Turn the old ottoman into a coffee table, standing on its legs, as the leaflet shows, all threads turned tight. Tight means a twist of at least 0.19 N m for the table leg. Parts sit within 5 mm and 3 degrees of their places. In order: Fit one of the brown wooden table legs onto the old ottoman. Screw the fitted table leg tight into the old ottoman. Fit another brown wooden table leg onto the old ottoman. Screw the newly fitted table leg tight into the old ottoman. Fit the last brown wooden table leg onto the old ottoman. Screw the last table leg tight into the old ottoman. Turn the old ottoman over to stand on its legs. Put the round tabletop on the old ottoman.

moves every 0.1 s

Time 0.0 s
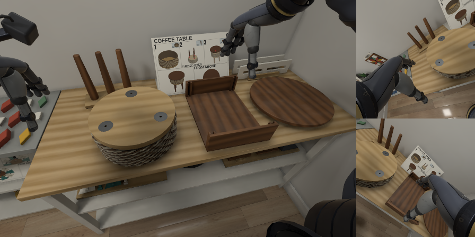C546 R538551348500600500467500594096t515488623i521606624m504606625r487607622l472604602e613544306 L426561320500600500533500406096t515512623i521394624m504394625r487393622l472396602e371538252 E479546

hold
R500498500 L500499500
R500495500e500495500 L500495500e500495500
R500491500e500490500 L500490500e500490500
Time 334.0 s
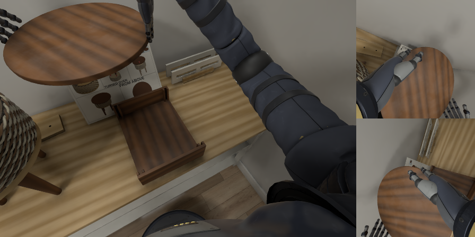C555 R462551375412540526547573550049t568587587i534646594m506657597r477651589l450627577e547569332 L399551373588539528548427452049t569413586i534355594m506342597r477350590l450374578e384555278 E483555

Ll500499497 B498500530
R479493490l500500498 L522493498 B498500548
L519493497 B497500559
R476492489 L518493497 B497500561
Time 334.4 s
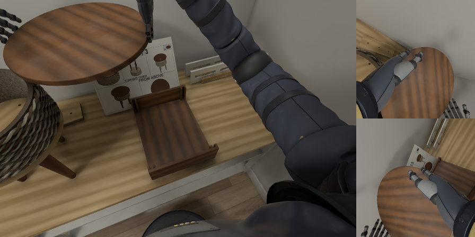C555 R462551375412540525547573549049t568587587i534646594m506657597r477651589l450627577e549569331 L399551373588539528548427451049t569413586i534355594m506343597r477350590l450374578e385555281 E483555

B497500555
Ll500499496 B497500542
L531492501m499520520 B498500524
R489494494 L532492502
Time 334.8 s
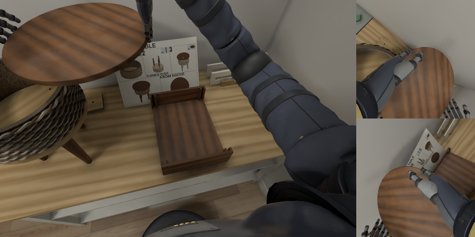C555 R462551375412540526548573550049t568587587i534646594m506657597r477651589l450627577e547569333 L399551373588539528548427451049t569413586i534355594m506342597r476350590l450373577e384555279 E483555

L531493504 B500500501
R485495495 Lm500521520 B500500502
Ll500500499 B500500504
R480493490 Ll500502502 B500500507
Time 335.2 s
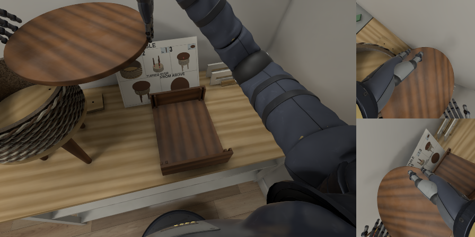C555 R462551375412540526548573550049t568587587i534646594m506657597r477651589l450627577e547569332 L399551373587540528548427452049t569413586i534355594m506343597r476350590l450374578e384555278 E483555

Ll501502503 B500500509
Ll501502503 B499500510
Rm500485516l499500498 B499500511
Rl499500498 Ll501502502 B499500512
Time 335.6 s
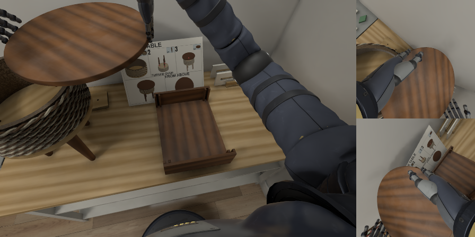C555 R462551375412540526548573550049t568587587i534646594m506657597r477651589l450627577e547569332 L399551373587540528548427452048t569413586i534355594m506344598r477351591l450375580e384555279 E483555

B499500514
Lm499519519l501502502 B499500515
Ll501502502 B500500516
Lr506527525l501502502 B499500516
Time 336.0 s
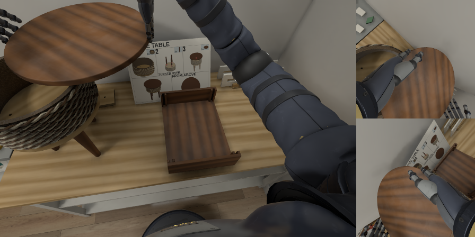C555 R462551375412540526548572550049t568587587i534646594m506657597r477651589l450627577e548569332 L399551373588540528548427451048t569413586i534355594m506344598r477351591l450375581e384555279 E483555

Rl500500498 Ll501502501 B499500517
Lm499518518l500501500 B499500517
Ll500501499 B499500518
Ll500500499 B499500518
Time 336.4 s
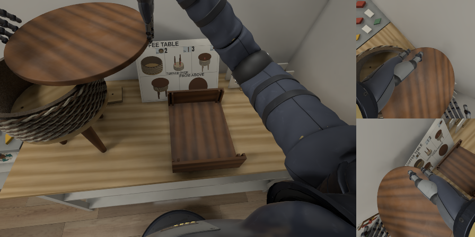C555 R462551375412540526548573550049t568587587i534646594m506657597r477651589l450627577e547569332 L399551373588540528548427451048t569413586i534355594m506344598r477351592l450375581e384555278 E483555

Ll500500498 B499500518
Ll500499498 B499500517
Ll500499497 B499500517
Lm499517518l500499497 B499500516
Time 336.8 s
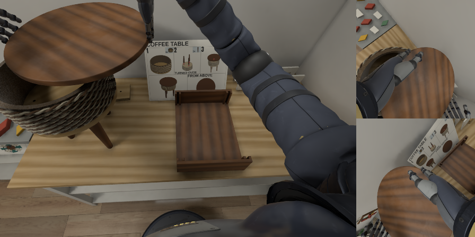C555 R462551375412540526548573550049t568587587i534646594m506657597r477651589l450627577e547569332 L399551373587540528548427451048t569413586i534355594m506343598r477351591l450375580e384555279 E483555

Ll500499496 B499500516
Rl500501498 Lm499517518l500499496 B499500515
Ll500499496 B499500514
Ll500499496 B500500512
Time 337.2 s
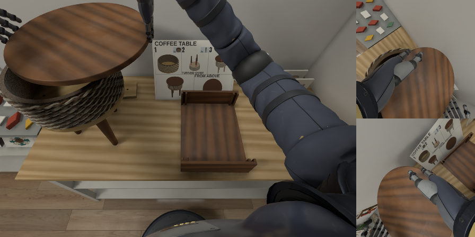C555 R462551375412540526548573550049t568587587i534646594m505657597r477651589l450627577e547569332 L399551373588539528548427451049t569413586i534355594m506343598r477350591l450374579e384555279 E483555

Ll500499496 B500500511
Lm500518517l500498496 B499500510
Ll500498495 B499500509
Ll500498495 B500500507
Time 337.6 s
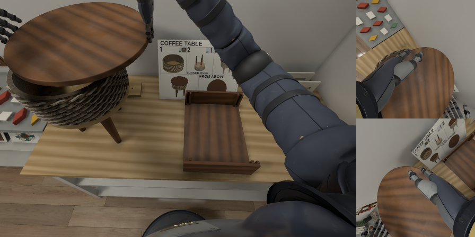C555 R462551375412540526548573550049t568587587i534646594m506657597r477651589l450627577e547569332 L399551373588539528548427452048t569413586i534355594m506343597r477350590l450374578e384555278 E483555

Ll500500498 B500500505
Ll500502503 B500500503
Lr507528526l500502504
Lm499517518l500502503 B500500501
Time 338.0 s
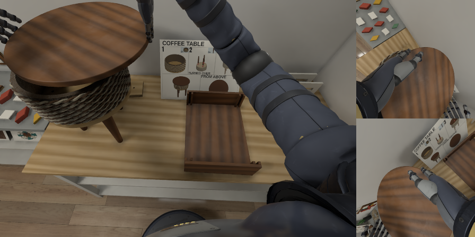C555 R462551375412540526548573550049t568587587i534646594m506657597r477651589l450627577e547569332 L399551373588540528548427452048t569413586i534355594m506343597r477350591l450374579e384555278 E483555

Rl501500498 Ll501502503 B500500501
Ll501503504 B500500503
Lr506527526 B499500504
Rm501484517 Ll500503504 B499500506
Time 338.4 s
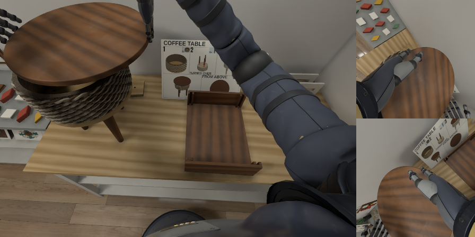C555 R462551375412540526548573550049t568587587i534646594m506657597r477651589l450627577e547569332 L399551373588540528548427452049t569413586i534355594m506343597r477350591l451375579e384555278 E483555

Ll500504505 B500500507
B500500507
Rl500500498 Ll501504506 B499500507
Ll501504506 B499500508
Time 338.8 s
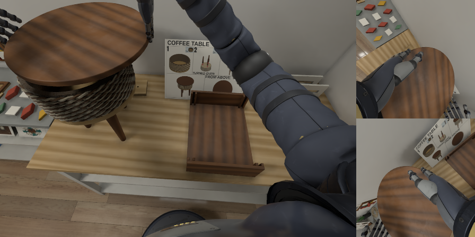C555 R462551375412540526548573550049t568587587i534646594m506657597r477651589l450627577e547569332 L399551373588540528548427452049t569413586i534355594m506343597r477350590l450375580e384555278 E483555

Rm500484517 Ll501505506 B500500509
Ll501505506 B500500509
Ll501505507 B500500508
B499500507
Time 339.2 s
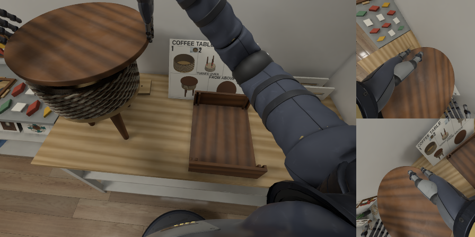C555 R462551375412540526548573550049t568587587i534646594m506657597r477651589l450627577e547569332 L399551373588540528548427451048t569413586i534355594m506343598r477350591l450375580e384555278 E483555

B499500506
Rl499500498 B500500506
Lr507527525 B500500505
B500500503
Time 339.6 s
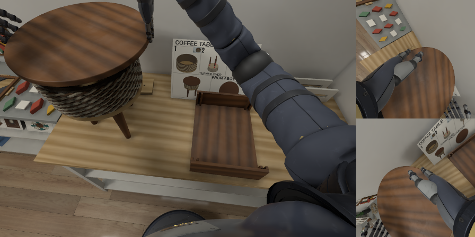C555 R462551375412540526548572550049t568587587i534646594m506657597r477651589l450627577e547569332 L399551373588540527548427452048t569413586i534355594m506343598r477351591l450376581e384555278 E483555

Rm500484517 Ll502505506
Lm499516517
Ll502506507
hold
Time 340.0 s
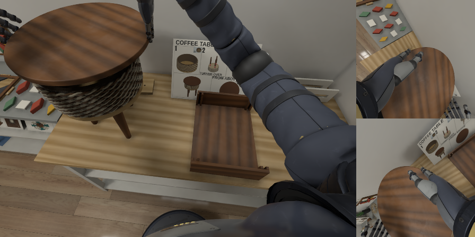C555 R462551375412540526548572550049t568587587i534646594m505657597r477651589l450627577e547569332 L399551373588540527548427452048t569413586i534355594m506343598r477351592l451376581e384555278 E483555

Rl500500498
Lm499516516
hold
Lr506526524
Lm498515515
Ll502506508
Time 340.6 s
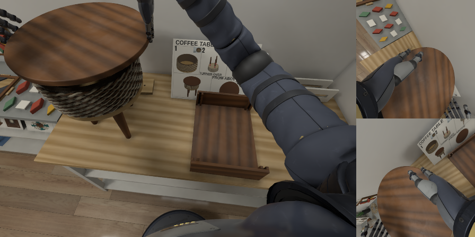C555 R462551375412540526548572550049t568587587i534646594m506657597r477651589l450627577e547569332 L399551373588540527548427452048t569413586i534355594m506344599r477351592l451376581e384555278 E483555

Rm500483517
Lm498514515
hold
hold
Lr506525524
hold
Rm500484517
Lm498514515l502507509
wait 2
Lm498514514
hold
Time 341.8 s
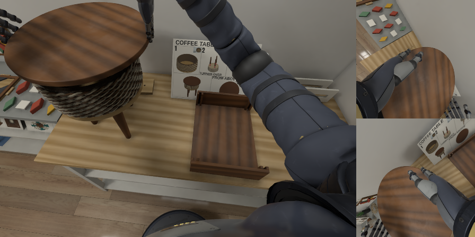C555 R462551375412540526548572550049t568587587i534646594m506657597r477651589l450627577e547569332 L399551373588540527548427451048t569413586i534355594m506343598r477351591l450376581e384555278 E483555

Lm498513514l502508509
Rl500500499 Lr506526525
Rl500500499
Ll503508509
Lm499513514 E507495
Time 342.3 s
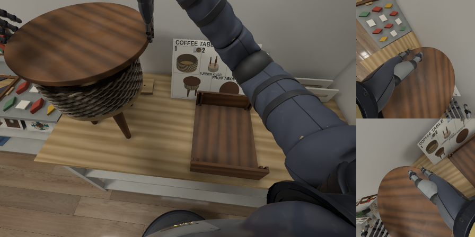C555 R462551375412540526548572550049t568587587i534646594m506657597r477651589l450627577e547569332 L399551373588540527548427451048t569413586i534355594m505343598r477351591l450376581e384555278 E483555

E530482
Rl500500498 Ll503508510 E561463
Lr506527525 E588447
E597442
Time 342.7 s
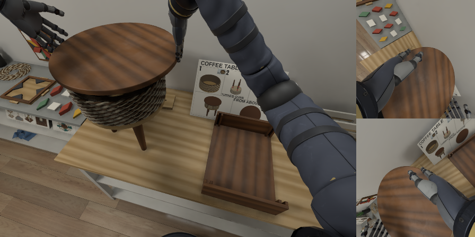C548 R492553378419540543557572539049t568587587i534646594m506657597r477651589l450627577e566571319 L429554388591540509537427443048t569413586i534355594m505343598r477351592l450376581e395557299 E494548

Lm499512514 E584450
Rr504471527 E553468
Lm499512513
hold
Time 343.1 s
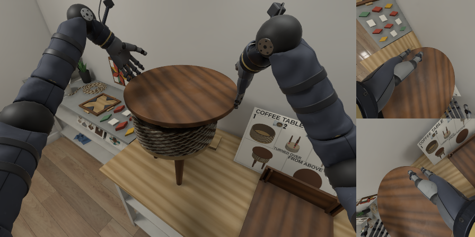C538 R533557372434540564566572522049t568587587i534646594m505657597r476651589l450627577e588575295 L476557400590540483520427435048t569413586i534355594m506344599r477351592l451376582e419561323 E511538

Lm499510512
Rm501483518 Lm499509510
hold
Rr505472527 Lm498509509
Lm498508508l503507508
R477495502506496509500 L521495489m498508508
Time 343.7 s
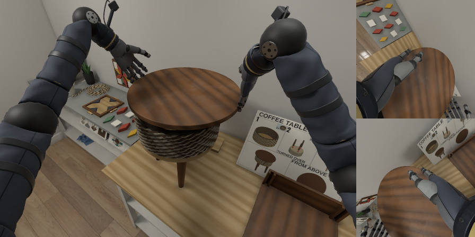C538 R535557372435540564566572521049t568587587i534646594m506657597r477651589l450627577e589575294 L477557400590540482519427434048t569413586i534355594m506344599r477352593l451377583e419561324 E511538

R476496503505496508500l500500499 L519498489496505490500m498507507l503506508
R474498503l500500499 L518500490m498505506
R473498503505495508500 L517500491496505489500m498504504
R473499503l500500499 L517500491496504489500m498504504
